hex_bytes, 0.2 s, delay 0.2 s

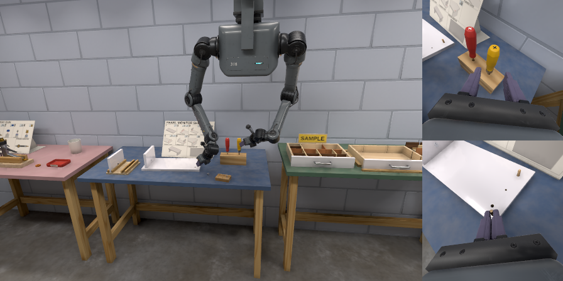R -109 691 1549, -47 71 53, 75 0 66, 6. L 214 575 1606, -37 53 77, 90 -1 44, 50. Base. Camera 748, -1 32 95, 100 4 0

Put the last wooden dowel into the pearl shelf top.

86A7FF8B1800800800FFF800800800800800800776800800800
